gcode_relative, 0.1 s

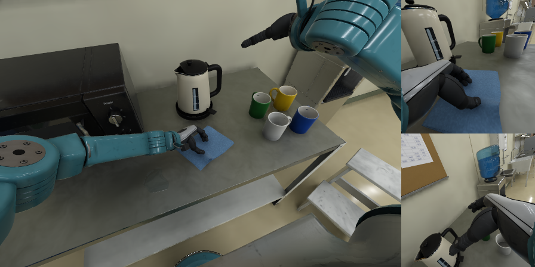R 498 -325 391, 80 27 -53, 31 -95 -1, 96, tips 15 -12 123, 21 106 124, 4 106 125. L 500 -176 18, -25 -55 -80, -83 54 -11, 43, tips 17 -17 124, 21 -73 125, 5 -76 125. Camera 143 -28 550, 60 -23 -77, -36 -93 0

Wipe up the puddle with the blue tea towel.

T2 G91 G1 X-0.2 Y1.0 Z0.1 A0.0 B0.0 C0.0 S34.7
T2 M100 (thumb) -0.1 -1.9 0.1
T2 M100 (index) 0.0 1.6 0.0
T2 M100 (middle) 0.1 1.1 0.0
